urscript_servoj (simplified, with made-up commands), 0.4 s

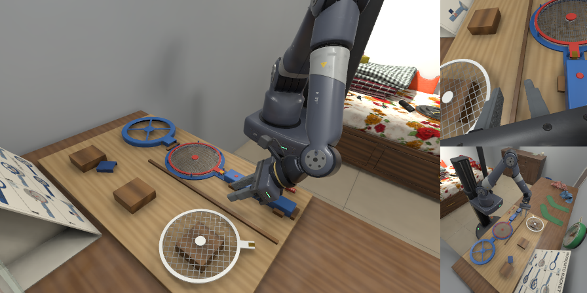R joints -36 51 92 -55 64 -40, 485 107 93, 30 -69 -66, -91 -40 0, 34. Torso joints 502. Camera 854 336 528, -65 -51 -57, -65 76 6
servoj([-0.6275, 0.8945, 1.6086, -0.9516, 1.1166, -0.7055])
rq_move(177)
set_torso([0.502])

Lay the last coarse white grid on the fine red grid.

servoj([-0.6871, 0.9621, 1.4135, -0.9731, 1.1008, -0.8781])
